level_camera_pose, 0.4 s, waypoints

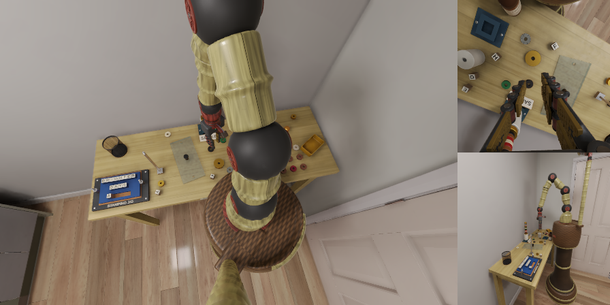R -67 827 455, -1 100 -2, -77 -2 -64, 29. Camera 1071, 0 90 43, 100 0 0
R483707364499600498423498436029

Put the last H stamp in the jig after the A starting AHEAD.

R510730377500600499461499408029
